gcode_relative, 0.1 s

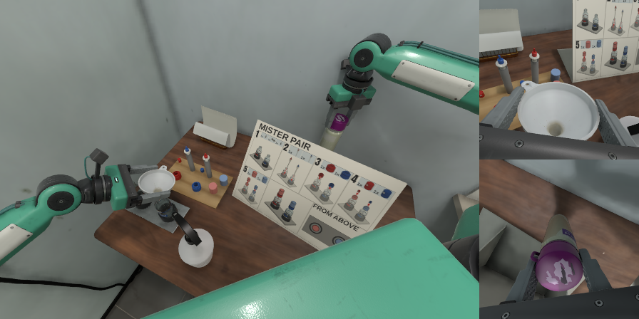R 508 -478 260, -1 0 -100, -15 -99 0, 52. L 504 90 197, 24 -84 -48, -97 -25 -4, 90. Base. Head -18 49. Camera 128 -26 667, 62 -20 -76, -31 -95 0

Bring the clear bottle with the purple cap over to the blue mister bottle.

T1 G91 G1 X0.0 Y0.0 Z0.0 A0.0 B0.0 C0.0 S41.9
T2 G91 G1 X-1.8 Y3.4 Z-2.6 A-3.7 B-0.8 C-0.5 S88.4
